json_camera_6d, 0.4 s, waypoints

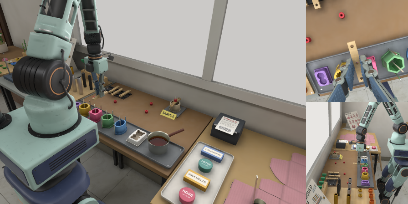R -269 -49 1051, -2 85 52, 83 31 -47, 15. Base. Camera 634, 3 -86 -52
{"arm": {"position": [-0.269, -0.049, 1.051], "rotation": [0.558, -0.421, 0.715, 0.829, 0.306, -0.467], "gripper": 0.015}, "base": [0.000, 0.000, 0.000]}

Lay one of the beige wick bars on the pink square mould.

{"arm": {"position": [-0.267, -0.022, 0.999], "rotation": [0.558, -0.413, 0.720, 0.829, 0.302, -0.470], "gripper": 0.008}, "base": [0.000, 0.000, 0.000]}
